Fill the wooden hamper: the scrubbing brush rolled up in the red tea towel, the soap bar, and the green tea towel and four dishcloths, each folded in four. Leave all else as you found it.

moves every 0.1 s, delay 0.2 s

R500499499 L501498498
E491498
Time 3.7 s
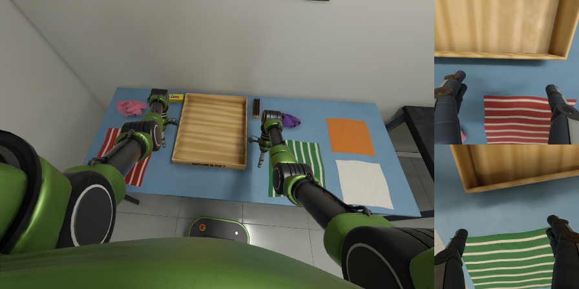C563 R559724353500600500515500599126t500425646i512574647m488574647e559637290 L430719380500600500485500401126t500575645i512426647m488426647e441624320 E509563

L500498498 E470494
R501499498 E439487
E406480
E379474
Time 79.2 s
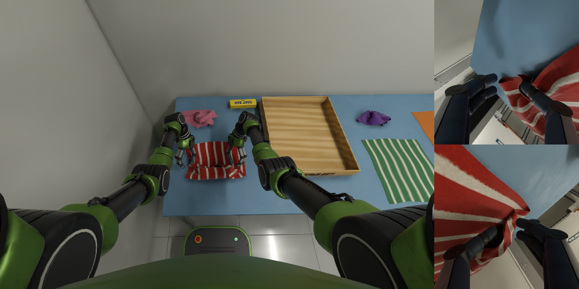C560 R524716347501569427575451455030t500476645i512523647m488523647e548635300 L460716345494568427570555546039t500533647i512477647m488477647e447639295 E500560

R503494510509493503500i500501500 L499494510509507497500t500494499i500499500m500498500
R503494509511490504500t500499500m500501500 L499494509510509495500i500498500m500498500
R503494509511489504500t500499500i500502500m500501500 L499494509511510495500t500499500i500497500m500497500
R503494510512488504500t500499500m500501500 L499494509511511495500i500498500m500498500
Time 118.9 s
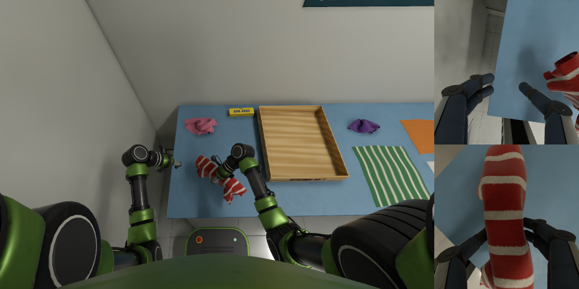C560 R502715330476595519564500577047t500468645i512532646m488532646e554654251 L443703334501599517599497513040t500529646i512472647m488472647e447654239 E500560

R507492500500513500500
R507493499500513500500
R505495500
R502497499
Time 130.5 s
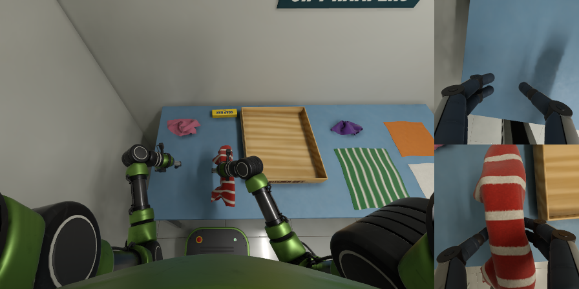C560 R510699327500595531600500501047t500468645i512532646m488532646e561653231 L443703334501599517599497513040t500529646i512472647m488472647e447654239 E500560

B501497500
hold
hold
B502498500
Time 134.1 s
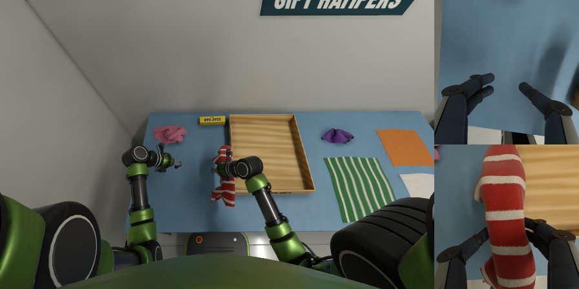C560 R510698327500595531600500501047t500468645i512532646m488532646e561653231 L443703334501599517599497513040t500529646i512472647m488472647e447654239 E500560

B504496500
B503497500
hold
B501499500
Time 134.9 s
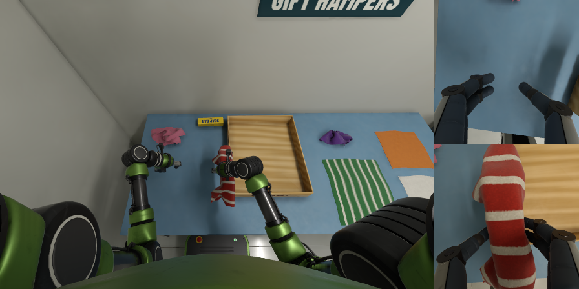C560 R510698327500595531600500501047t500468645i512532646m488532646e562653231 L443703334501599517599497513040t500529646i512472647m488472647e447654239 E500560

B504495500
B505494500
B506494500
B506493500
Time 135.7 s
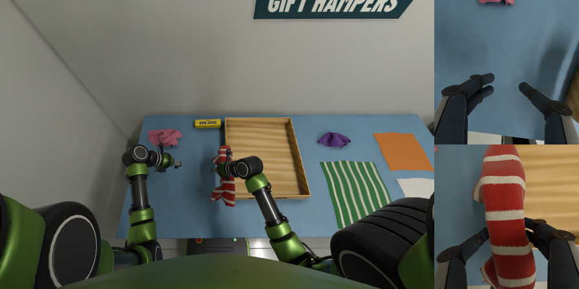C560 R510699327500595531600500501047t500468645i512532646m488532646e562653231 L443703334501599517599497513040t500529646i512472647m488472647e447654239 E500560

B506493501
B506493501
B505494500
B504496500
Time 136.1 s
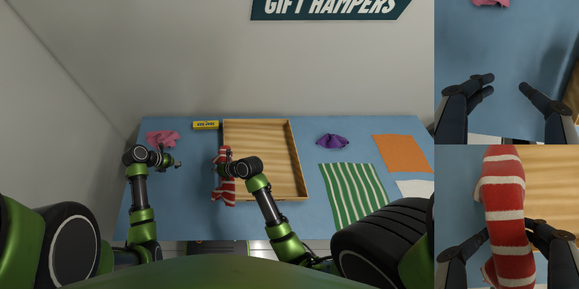C560 R510698327500595531600500501047t500468645i512532646m488532646e561653231 L443703334501599517599497513040t500529646i512472647m488472647e447654239 E500560

B503497500
hold
B500499500
B500499500
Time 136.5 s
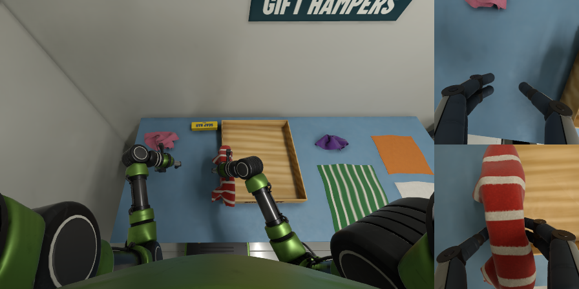C560 R510699327500595531600500501047t500468645i512532646m488532646e561653231 L443703334501599517599497513040t500529646i512472647m488472647e446654239 E500560

B501498500
B503497500
B504496500
B504495500
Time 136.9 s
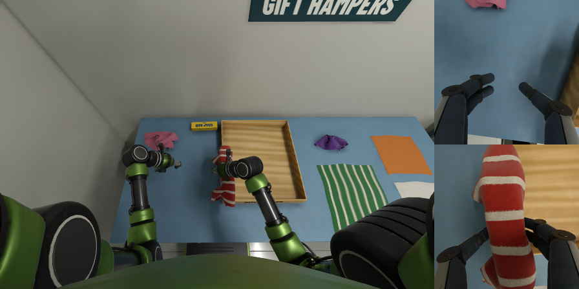C560 R510698327500595531600500501047t500468645i512532646m488532646e562653231 L443703334501599517599497513040t500529646i512472647m488472647e447654239 E500560

B505494500
B506494500
B506493500
B506493500
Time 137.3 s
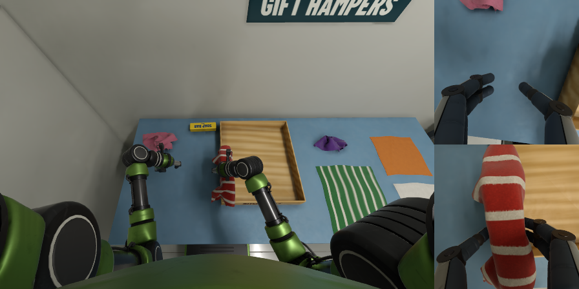C560 R510699327500595531600500501047t500468645i512532646m488532646e562653231 L443703334501599517599497513040t500529646i512472647m488472647e447654239 E500560

B506492500
B506492500
B506492501
B506493501
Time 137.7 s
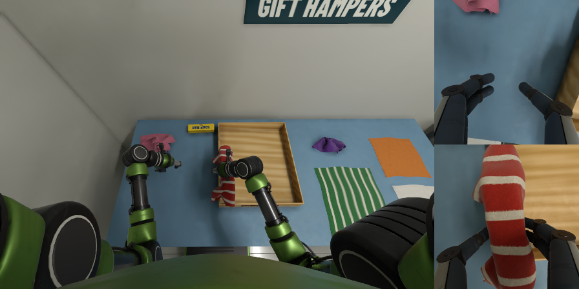C560 R510698327500595531600500501047t500468645i512532646m488532646e562653231 L443703334501599517599497513040t500529646i512472647m488472647e447654239 E500560

B506494500
B505495500
B504495500
B503496500
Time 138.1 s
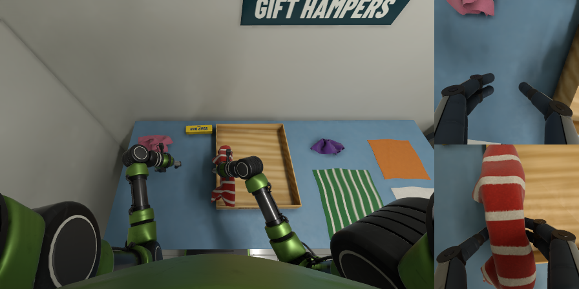C560 R510698327500595531600500501047t500468645i512532646m488532646e561653231 L443703334501599517599497513040t500529646i512472647m488472647e446654239 E500560

B503497500
hold
hold
B500499500
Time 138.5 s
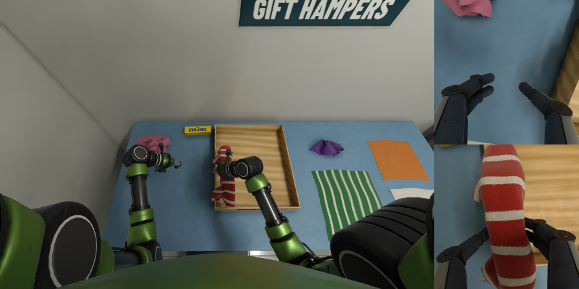C560 R510698327500595531600500501047t500468645i512531646m488532646e561653231 L443703334501599517599497513040t500529646i512472647m488472647e447654239 E500560

B502498500
B503497500
B504496500
B505494500
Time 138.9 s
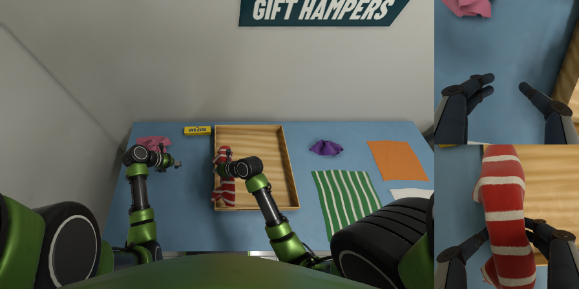C560 R511698327500595531600500501047t500468645i512531646m488533646e562653231 L443703334501599517599497513040t500529646i512472647m488472647e447654239 E500560

Ri500486497 B505493500
B506493500
B506493500
B506492500
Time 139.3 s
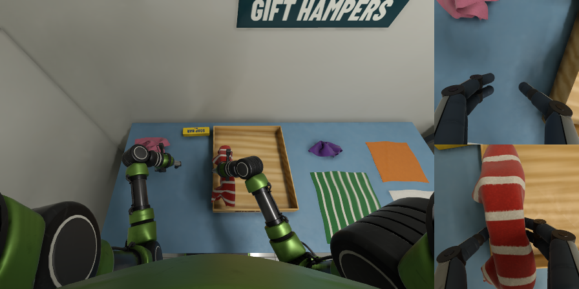C560 R510699327500595531600500501047t500468645i512531646m488532646e562653231 L443703334501599517599497513040t500529646i512472647m488472647e447654239 E500560

B506492500
B507493500
B506493500
B506493500
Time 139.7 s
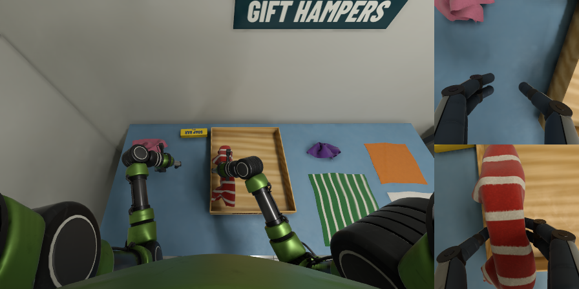C560 R510698327500595531600500501047t500468645i512531646m488532646e562653231 L443703334501599517599497513040t500529646i512472647m488472647e447654239 E500560

B505494501
B504495501
B503496500
B503497500
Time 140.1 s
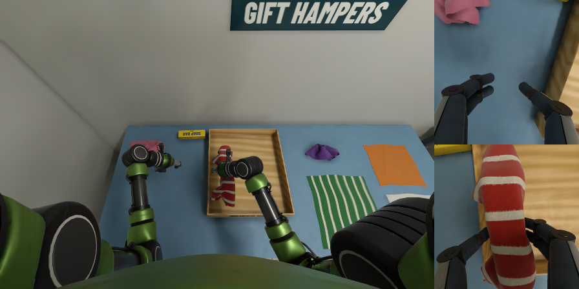C560 R510699327500595531600500501047t500468645i512531646m488533646e561653231 L443703334501599517599497513040t500529646i512472647m488472647e447654239 E500560

hold
hold
B501499500
B503497500
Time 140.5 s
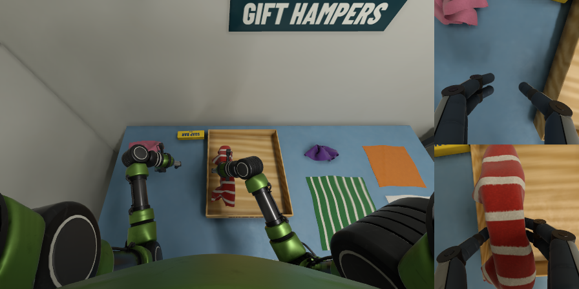C560 R510698327500595531600500501047t500468645i512531646m488532646e561653231 L443703334501599517599497513040t500529646i512472647m488472647e446654239 E500560

B504495500
B505494500
B505493500
B506493500
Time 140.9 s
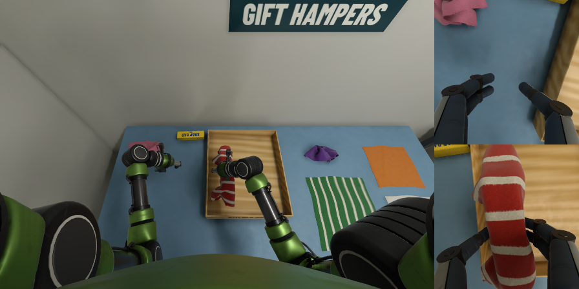C560 R511698328500595531600500501047t500468645i512531646m488532646e562653232 L443703334501599517599497513040t500529646i512472647m488472647e447654239 E500560

B506493500
B506494500
B505494500
B503496500
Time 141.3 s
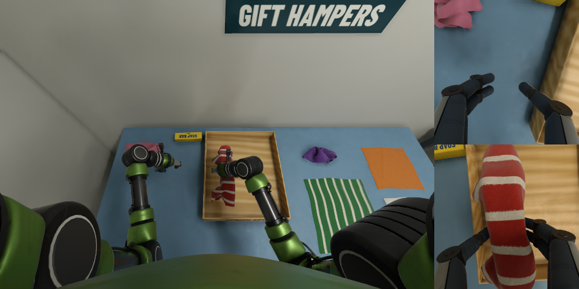C560 R510699327500595531600500501047t500468645i512531646m488532646e561653231 L443703334501599517599497513040t500529646i512472647m488472647e446654239 E500560

B502498500
hold
hold
hold
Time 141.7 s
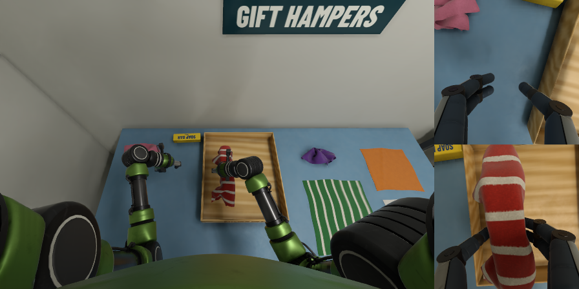C560 R510699327500595531600500501047t500468645i512531646m488532646e561653231 L443703334500599517599497513040t500529646i512472647m488472647e446654238 E500560

hold
hold
hold
hold
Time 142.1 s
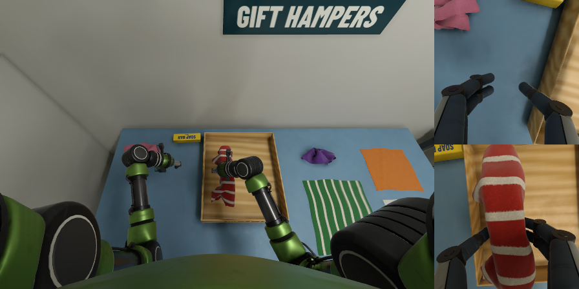C560 R510698327500595531600500501047t500468645i512531646m488532646e562653231 L443703334501599517599497513040t500529646i512472647m488472647e447654239 E500560

hold
hold
hold
hold
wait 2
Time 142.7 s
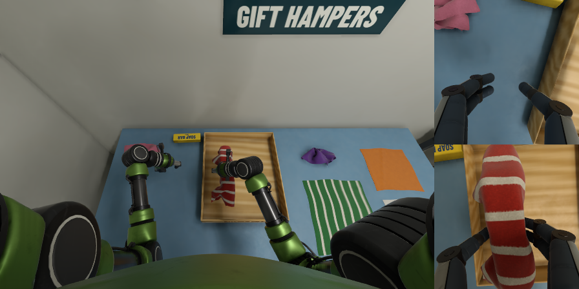C560 R510698327500595531600500501047t500468645i512531646m488532646e562653231 L443703334501599517599497513040t500529646i512472647m488472647e447654239 E500560

hold
hold
hold
R502500498
R511503496500500497500
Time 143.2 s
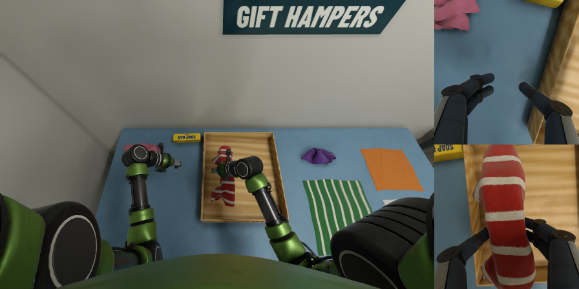C560 R510698327500595531600500501047t500468645i512531646m488532646e562653231 L443703334501599517599497513040t500529646i512472647m488472647e447654239 E500560

R520508494500500493500
R526510493500500491500
R527512492500500490500
R527512492500500490500
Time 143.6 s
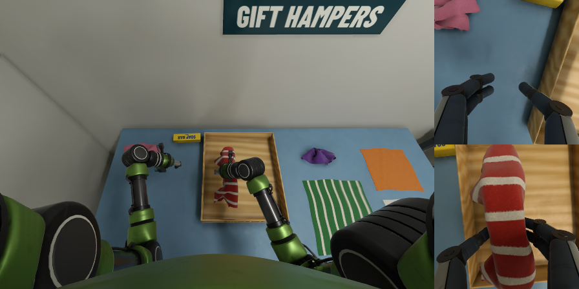C560 R515700326505595531600495501047t500468645i512531646m488532646e562653230 L443703334501599517599497513040t500529646i512472647m488472647e447654239 E500560

R525512493500500490500
R523512493500501491500
R521512493500501491500
R519512493501500490500
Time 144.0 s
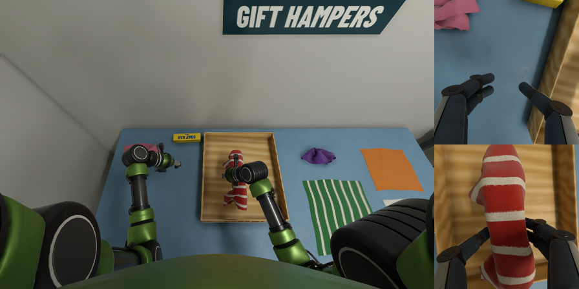C560 R525705324516594531598482501047t500468645i512531646m488532646e562652226 L443703334501599517599497513040t500529646i512472647m488472647e447654239 E500560

R517512494501500490500
R515512495500500490500
R513512495500500490500
R510512495500500490500
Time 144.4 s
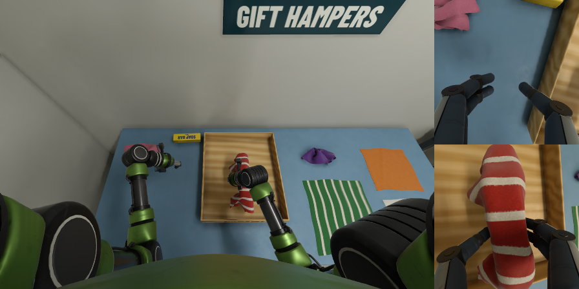C560 R532710322528591531596471500047t500468645i512531646m488532646e563651224 L443703334501599517599497513040t500529646i512472647m488472647e447654239 E500560

R508513496500500491500
R506513497500500491500
R503513497500500491500
R501513497
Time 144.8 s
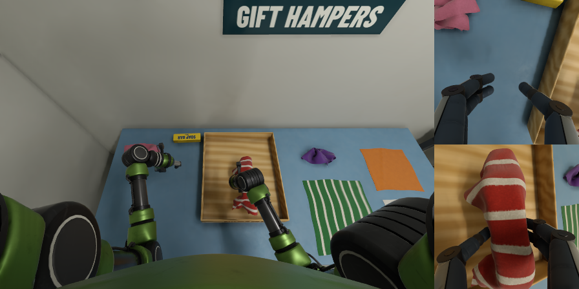C560 R536715321539587531591459500046t500468645i512531646m488532646e564651225 L443703334501599517599497513040t500529646i512472647m488472647e447654239 E500560

R499513498
R498513499
R498514499
R497514498
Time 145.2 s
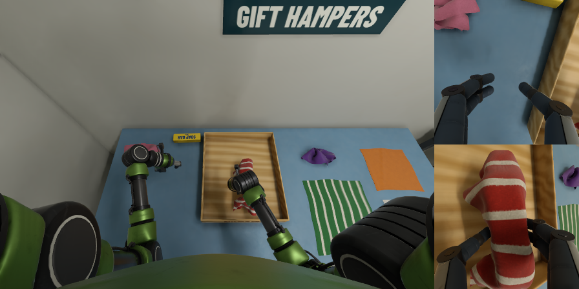C560 R536720320544584531588453500046t500468645i512530646m488532646e565652227 L443703334501599517599497513040t500529646i512472647m488472647e447654239 E500560

R496514498m500486497
R495513498
R494512499501500500500
R494511499
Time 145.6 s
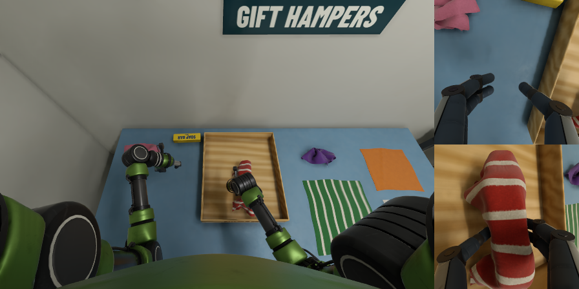C560 R535725320544584531588453500046t500468645i512530646m488532646e564652228 L443703334501599517599497513040t500529646i512472647m488472647e447654239 E500560

R494510499
hold
hold
hold
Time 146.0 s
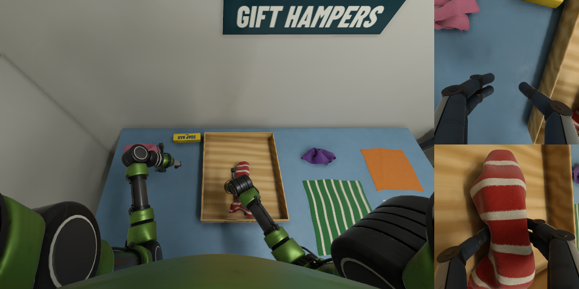C560 R533729320545584531588453500046t500468645i512530646m488532646e564652230 L443703334501599517599497513040t500529646i512472647m488472647e447654239 E500560

hold
R497502499500500502500
R494504499500500503500
R491506499500500504500
R489505499500500504500
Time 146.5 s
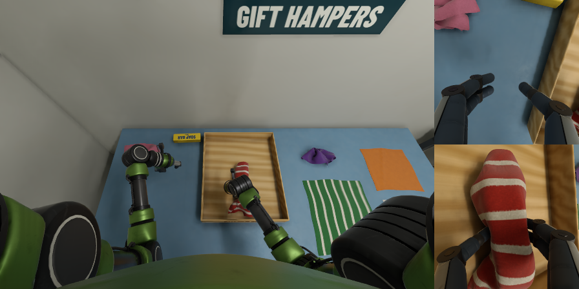C560 R532730320544584531589454500046t500468645i512530646m488532646e564652230 L443703334501599517599497513040t500529646i512472647m488472647e447654239 E500560

R488505499500500505500
R486505499500500505500
R486505499500500505500
R485504499500500505500
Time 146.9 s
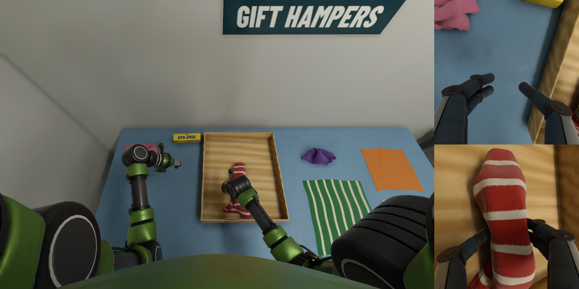C560 R528733320539587531591459500046t500468645i512530646m488532646e564653231 L443703334501599517599497513040t500529646i512472647m488472647e447654239 E500560

R485503499500500505500
R484503500500500505500
R485503499500500505500
R486502499500500505500
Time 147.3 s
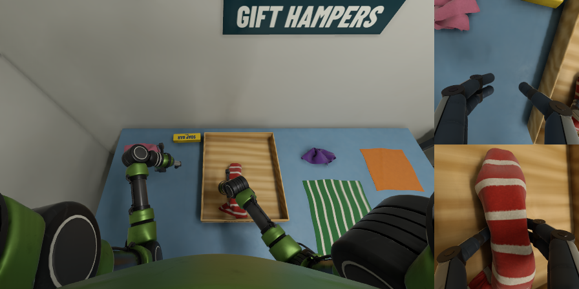C560 R522735320534589531593464500046t500468645i512530646m488532646e563653233 L443703334501599517599497513040t500529646i512472647m488472647e447654239 E500560

R486502499500500505500
R487501499500500506500
R487501499500500507500
R488501499500500507500
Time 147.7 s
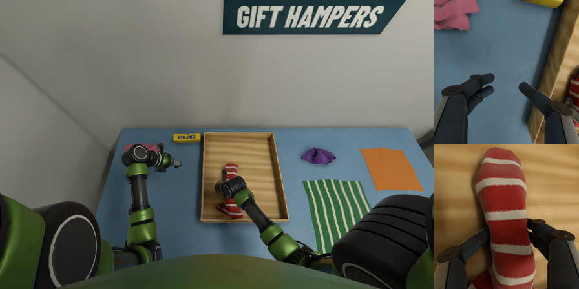C560 R517736320529591531595470500046t500468645i512530646m488532646e563653234 L443703334501599517599497513040t500529646i512472647m488472647e447654239 E500560

R488502499500500506500
R487502499500500506500
R487501499500500506500
R487501499500500507500
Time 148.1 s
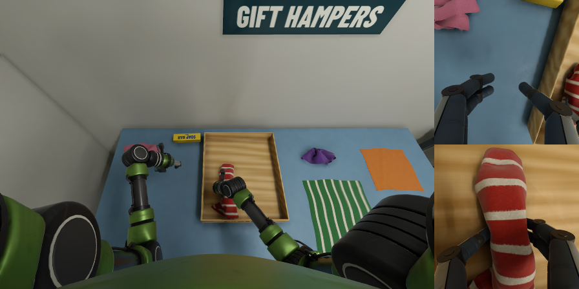C560 R512737320521593531598478500045t500469645i512530646m488532646e563653235 L443703334501599517599497513040t500529646i512472647m488472647e447654239 E500560

R488501499501500507500
R488501499501500506500
R488500498500500506500
R487500498500500506500
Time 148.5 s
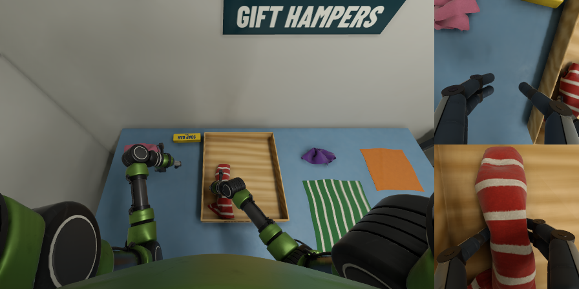C560 R507737320513594531599486500045t500469645i512530646m488532646e562653235 L443703334501599517599497513040t500529646i512472647m488472647e447654239 E500560

R487500499500500506500
R488500499500500506500
hold
hold
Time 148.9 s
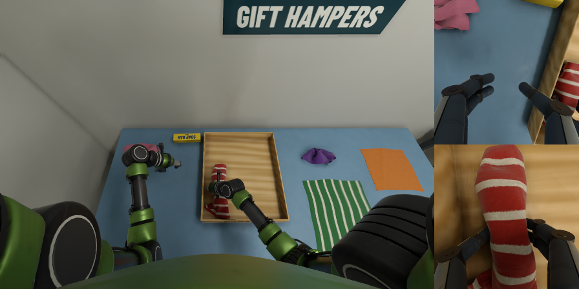C560 R502738320506595531600493500045t500469645i512530646m488532646e562653236 L443703334501599517599497513040t500529646i512472647m488472647e447654239 E500560

R499499499i500487497
hold
hold
hold
